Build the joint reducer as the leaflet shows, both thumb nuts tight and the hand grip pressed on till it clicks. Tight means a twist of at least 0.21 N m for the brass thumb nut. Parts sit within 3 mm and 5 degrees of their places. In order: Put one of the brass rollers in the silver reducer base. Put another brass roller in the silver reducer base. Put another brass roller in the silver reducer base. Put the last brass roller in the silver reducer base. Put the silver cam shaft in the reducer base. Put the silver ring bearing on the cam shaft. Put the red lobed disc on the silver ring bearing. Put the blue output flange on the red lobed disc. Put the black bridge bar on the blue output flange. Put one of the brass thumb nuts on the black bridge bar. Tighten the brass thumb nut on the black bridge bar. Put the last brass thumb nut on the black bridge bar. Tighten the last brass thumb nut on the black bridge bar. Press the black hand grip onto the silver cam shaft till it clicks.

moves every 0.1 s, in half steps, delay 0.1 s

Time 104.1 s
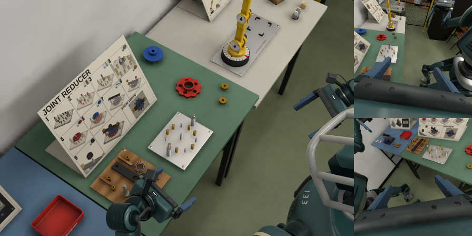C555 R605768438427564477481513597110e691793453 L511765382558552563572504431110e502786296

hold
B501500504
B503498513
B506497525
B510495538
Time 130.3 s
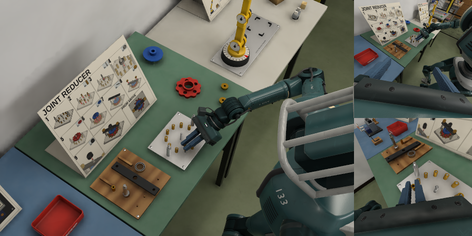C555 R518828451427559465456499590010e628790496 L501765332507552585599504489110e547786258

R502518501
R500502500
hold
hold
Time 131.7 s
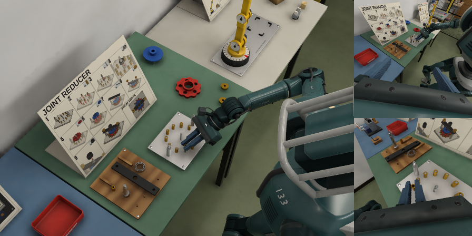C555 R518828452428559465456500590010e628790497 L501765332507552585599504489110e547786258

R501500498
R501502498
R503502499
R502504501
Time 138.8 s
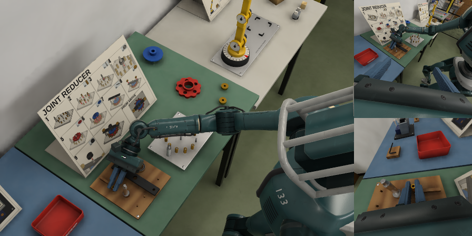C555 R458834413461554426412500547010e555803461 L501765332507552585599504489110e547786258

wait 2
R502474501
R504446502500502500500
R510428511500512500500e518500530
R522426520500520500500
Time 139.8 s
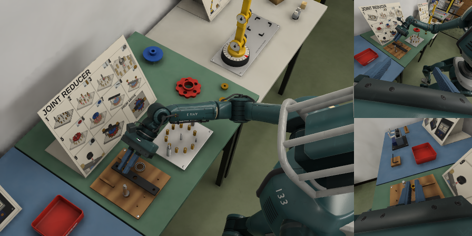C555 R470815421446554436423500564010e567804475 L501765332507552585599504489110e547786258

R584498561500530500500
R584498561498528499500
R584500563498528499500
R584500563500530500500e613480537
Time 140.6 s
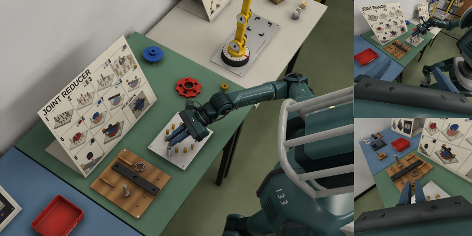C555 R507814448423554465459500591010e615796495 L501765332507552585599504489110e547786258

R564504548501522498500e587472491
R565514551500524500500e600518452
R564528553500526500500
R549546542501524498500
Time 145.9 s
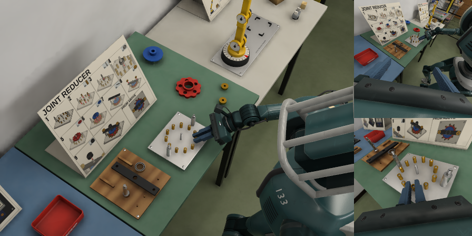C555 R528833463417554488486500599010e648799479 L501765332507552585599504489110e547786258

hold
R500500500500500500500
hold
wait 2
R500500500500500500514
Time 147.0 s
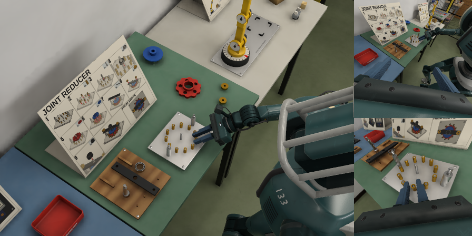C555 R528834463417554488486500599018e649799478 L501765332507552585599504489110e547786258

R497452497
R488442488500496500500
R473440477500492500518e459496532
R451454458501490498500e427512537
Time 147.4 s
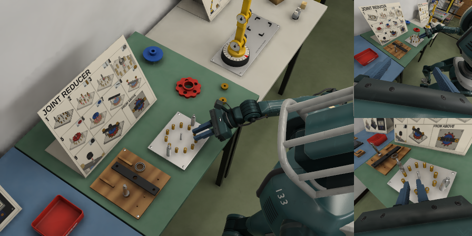C555 R527825462417554487485500599018e647798481 L501765332507552585599504489110e547786258

R434470442501486498500e402532529
R426480434501484498500
R424486429501484498500
R421490428500484500500
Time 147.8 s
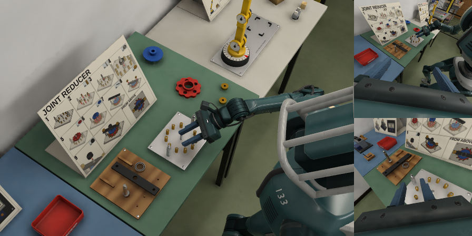C555 R514817451420556480475500597036e627804487 L501765332507552585599504489110e547786258

R419490425498484499500
R421490426501484498500
R421490426501484498500
R421490426501484498500
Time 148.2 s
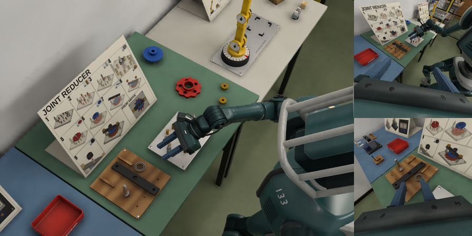C555 R496815435423557471464500593036e601813481 L501765332507552585599504489110e547786258

R421490426501484498500
R423490427501484498500
R426494430500486500500
R435504439500488500500
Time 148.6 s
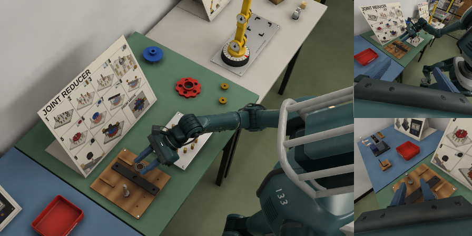C555 R479812420428559463454500589036e578813472 L501765332507552585599504489110e547786258

R449514451500488500500
R468524468
R485528485498498499500
R496518494
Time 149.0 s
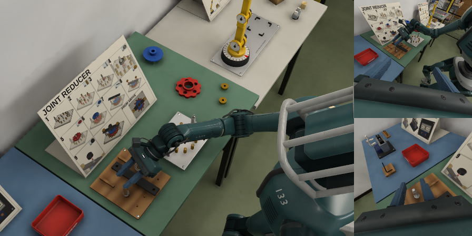C555 R468815410431559458447500585036e567812464 L501765332507552585599504489110e547786258

R499506497500500500500
hold
hold
hold
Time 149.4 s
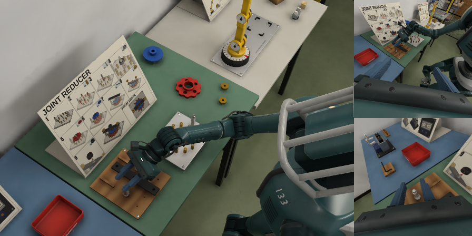C555 R467817409431559457447500585036e567812463 L501765332507552585599504489110e547786258

R503524499500500500491
R505546498
R505558498
R503552499
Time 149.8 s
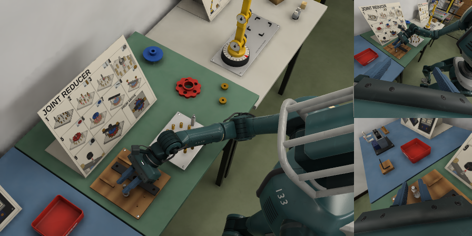C555 R468824408431559457447500585027e569814463 L501765332507552585599504489110e547786258

R503534499
R500514500
hold
hold
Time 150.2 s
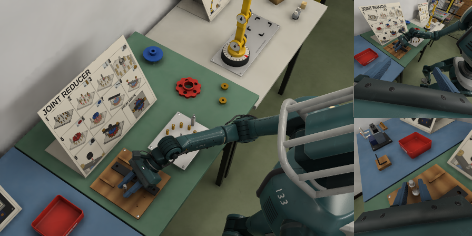C555 R468830409431559457447500585027e572816462 L501765332507552585599504489110e547786258

R500500500500500500473
hold
hold
hold
hold
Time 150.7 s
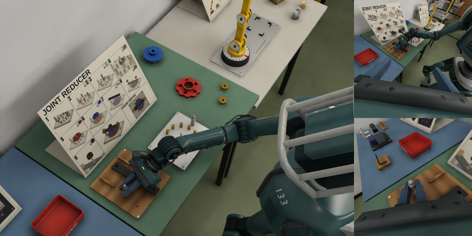C555 R468830408431559457447500585014e572816462 L501765332507552585599504489110e547786258

hold
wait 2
R502474501
R503448503
R510434513
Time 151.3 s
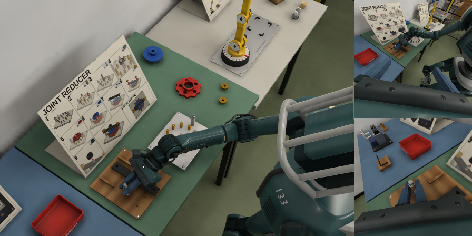C555 R468826409431559457447500585013e572815462 L501765332507552585599504489110e547786258

R519434526
R533446543
R547460558
R555476568
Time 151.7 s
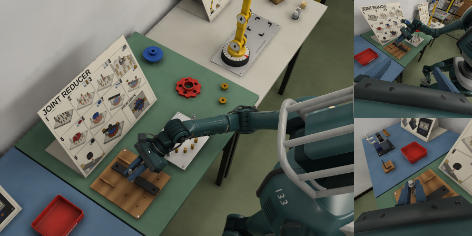C555 R474813416431559457447500585013e572812469 L501765332507552585599504489110e547786258

R561488575e568492554
R562494578498502499500e577488554
R563494580e582478558
R563494580e584470557
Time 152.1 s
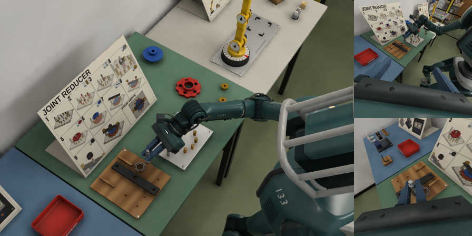C555 R487810432431559458448500585013e586809481 L501765332507552585599504489110e547786258

R563494580e588462552
R563494580
R563496580
R561500575500502500500
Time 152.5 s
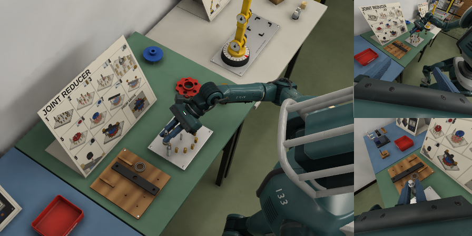C555 R502809450431559458448500585013e606801493 L501765332507552585599504489110e547786258

R556506571e582456517
R544520554e563478502
R531534540e543496491
R516538523
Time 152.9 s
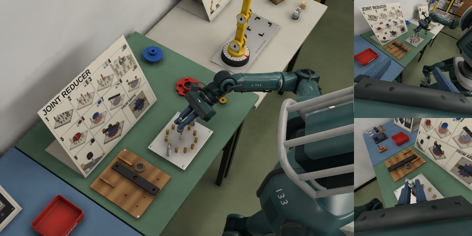C555 R513811463431559458448500586013e623792497 L501765332507552585599504489110e547786258

R505534509
R502522501
hold
hold
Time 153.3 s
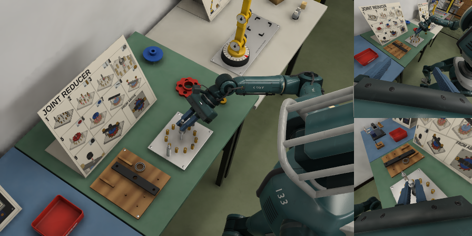C555 R514817465431559458448500586013e627794495 L501765332507552585599504489110e547786258

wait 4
R499504502500498500500
R500508500
R500510500
R500510500
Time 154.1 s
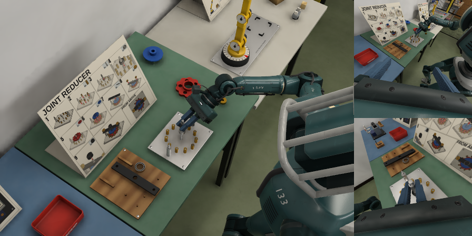C555 R514818465431559458448500585013e627794494 L501765332507552585599504489110e547786258

R500510500
R500512500
R500512500
R500510500
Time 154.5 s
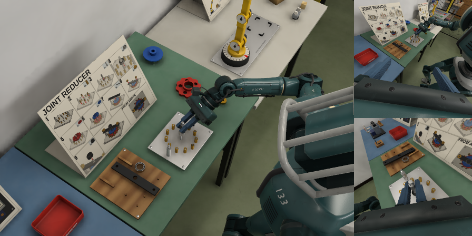C555 R514820465431559458448500585013e627795494 L501765332507552585599504489110e547786258

R500512500
R500512500
R500510500
R500510500
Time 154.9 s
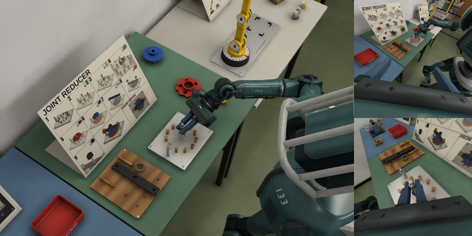C555 R514823465431559458448500585013e627796493 L501765332507552585599504489110e547786258

R500510500
R502510501
R502510501
R500510500
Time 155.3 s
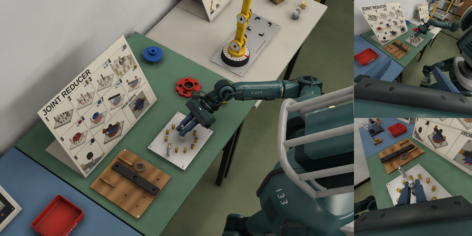C555 R514825465431559458448500585013e627797492 L501765332507552585599504489110e547786258

R500512500
R500510500
R500508500
hold
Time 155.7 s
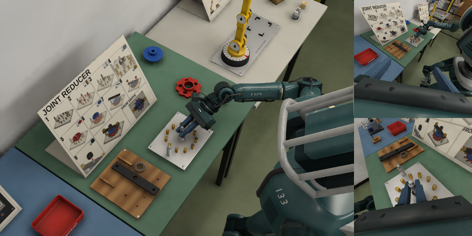C555 R514828465431559458448500585013e627798492 L501765332507552585599504489110e547786258

hold
hold
R500500500500500500514
R500500500500500500508
hold
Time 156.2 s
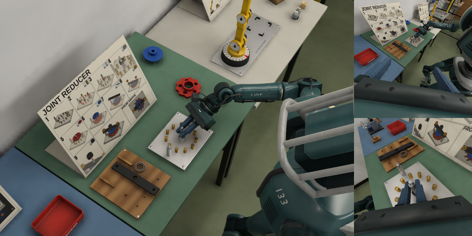C555 R514828465431559458448500585014e627798492 L501765332507552585599504489110e547786258

hold
R500484500
R500460500
R500442500
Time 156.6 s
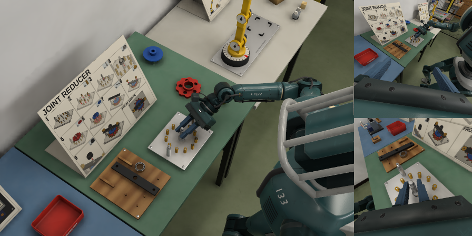C555 R514827465431559458448500585021e627797492 L501765332507552585599504489110e547786258

R496436498
R485446489501498498500
R467464475501494498500
R449486458502492496537
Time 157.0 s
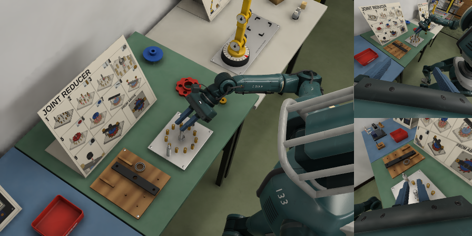C555 R513814463432559458447500585021e624792496 L501765332507552585599504489110e547786258

R431504443503490497500
R422514435503486497500
R419518431504486495500
R422520430504486495500
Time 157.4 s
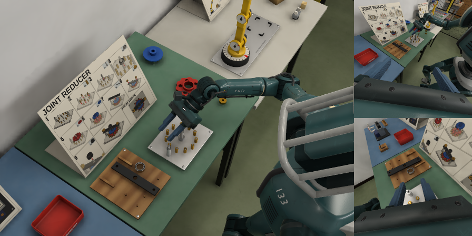C555 R499814452437562454441500581044e605798494 L501765332507552585599504489110e547786258

R423522431504486495500
R435530440504488495500
R450544456503490497500
R469548471503492499500
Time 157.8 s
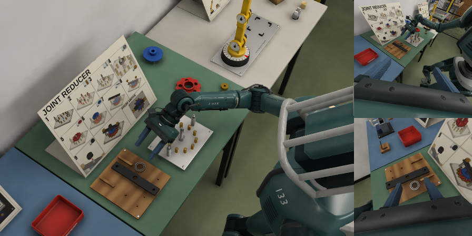C555 R482819438444566450433500574058e583804485 L501765332507552585599504489110e547786258

R486544487
R495530496
R500514500
hold
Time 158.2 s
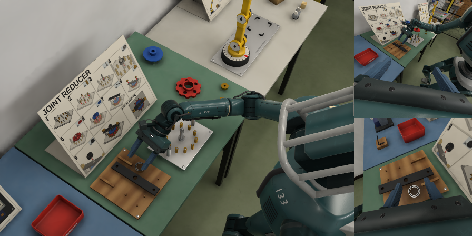C555 R478828435447567448430500572058e579806480 L501765332507552585599504489110e547786258

hold
hold
hold
R506514501509504491491e492502494
R510530502515508480500
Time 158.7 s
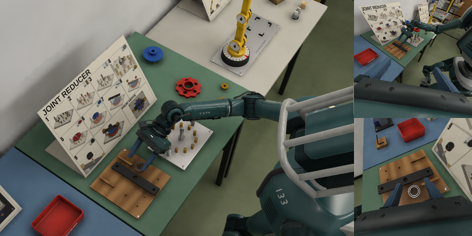C555 R478829435447568449431500572058e579806480 L501765332507552585599504489110e547786258

R508538501514508484500
R505538502509504491500
R504528500504502495500
R502512501
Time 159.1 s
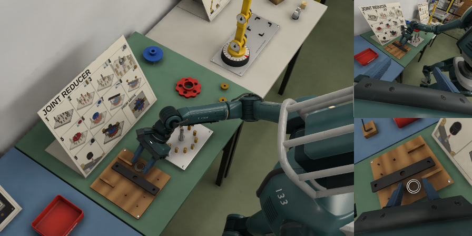C555 R480836435452577458434501575049e577807479 L501765332507552585599504489110e547786258

hold
hold
R500500500500500500460
R500500500500500500460
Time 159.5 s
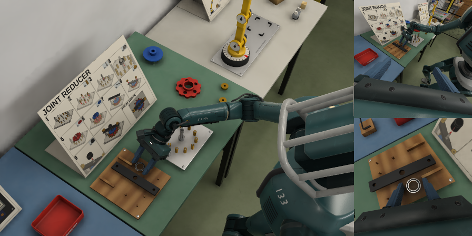C555 R480837435452577458434501576049e577807479 L501765332507552585599504489110e547786258

R500500500500500500460
R498500499500500500463
hold
R500500500
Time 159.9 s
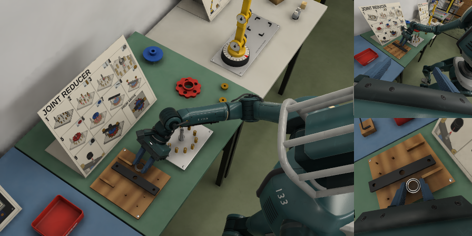C555 R480837435452577458435501576034e577807479 L501765332507552585599504489110e547786258

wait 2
R501472503500504500500
R504444506500508500500
R514424517500518500500
R531418529500528500500
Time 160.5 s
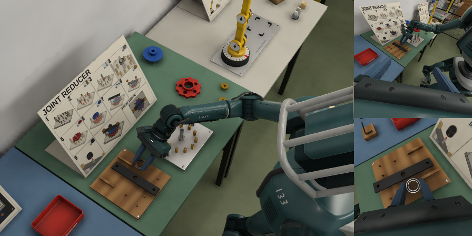C555 R480831435451577460437500578034e577806480 L501765332507552585599504489110e547786258

R548426545500532500500
R563442556500532500500
R570458564500534500500e572484541
R577470569499534497500
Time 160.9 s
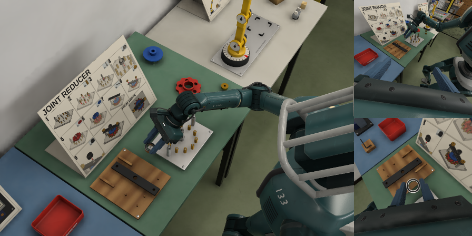C555 R490815445443577472456500590034e585801488 L501765332507552585599504489110e547786258

R578478570499534497500
R576484566500532500500
R564498557500528500500
R552516545501522498500
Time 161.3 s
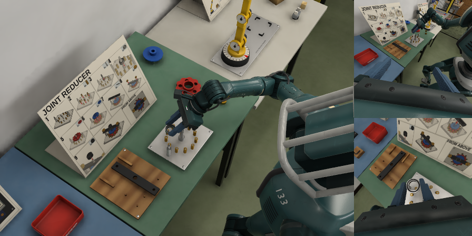C555 R507810459437577487480501598034e605794497 L501765332507552585599504489110e547786258

R534544528501514498500
R516564514
R507574505
R502576501
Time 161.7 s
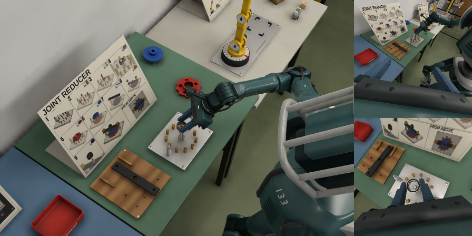C555 R515818466437577494491501600034e617791498 L501765332507552585599504489110e547786258

R501562498
R500542500
R500520500
hold
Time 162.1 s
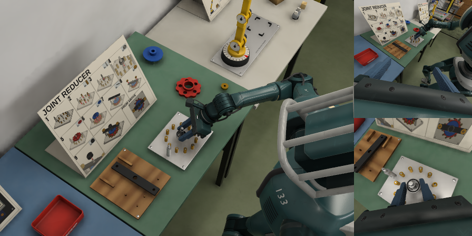C555 R515831466437577494491501600034e620796495 L501765332507552585599504489110e547786258

hold
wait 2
R502500501
R502502501
R503504503
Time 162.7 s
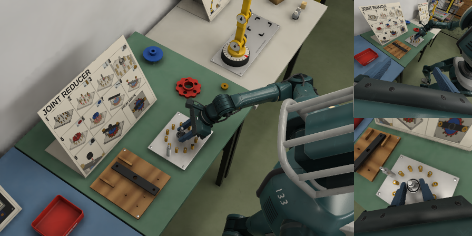C555 R515832466437577494491500600034e620796495 L501765332507552585599504489110e547786258

R503504503
hold
R502504501
R502506501
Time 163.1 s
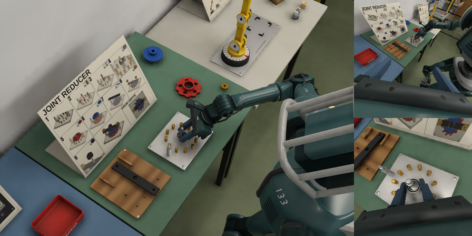C555 R515833466437577494491501600034e621796495 L501765332507552585599504489110e547786258

R500506500
R500506500
R500504500
R500506500
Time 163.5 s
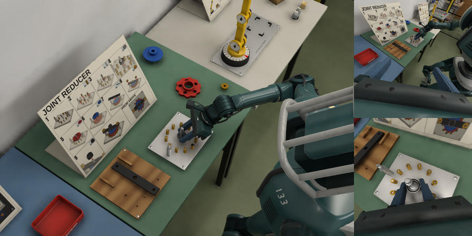C555 R516834466437577494491500600034e621796494 L501765332507552585599504489110e547786258

R500508500
R500508500
R500506500
R500506500
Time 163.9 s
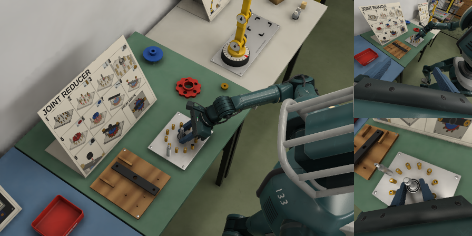C555 R516835466437577494491501600034e621797494 L501765332507552585599504489110e547786258

R500508500
R500506500
hold
hold
